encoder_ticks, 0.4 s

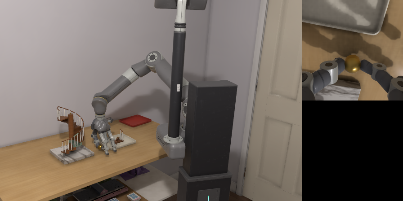R joints -16 58 45 96 -68 57 -145, 445 432 41, 0 0 -100, -83 -55 0, 22, tips 0 -24 175, 30 95 176, 0 21 178, -30 94 177. Torso joints 794. Base. Camera -1366 643 873, 92 -26 -29, -26 -96 4
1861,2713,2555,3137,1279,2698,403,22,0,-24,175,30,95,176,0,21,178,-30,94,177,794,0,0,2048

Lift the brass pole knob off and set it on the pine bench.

1853,2732,2541,3133,1268,2678,417,7,0,-2,166,30,94,176,0,-14,162,-30,94,177,794,0,0,2048
